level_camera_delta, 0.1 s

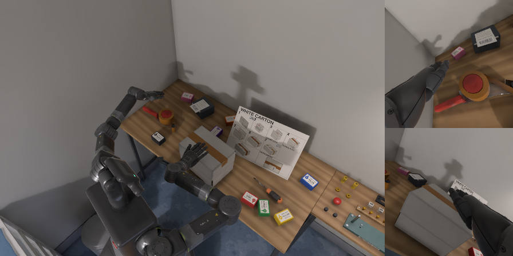R -43 1257 780, 19 92 36, 58 -40 71, 30, tips 55 104 75, 27 144 97, 4 153 102, -18 144 98, -40 124 84. L -294 1337 1262, 9 100 -3, -50 2 -87, 31, tips 55 -103 75, 27 -144 97, 5 -154 102, -17 -145 98, -40 -123 85. Base. Camera 2273, -3 78 62, 100 3 0

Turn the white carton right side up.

R532499470518501521499i500499501m500500500r500499501l500500500 L534498437489503472499t500499499i500500500m500500500r500500500l500500500 B500500500
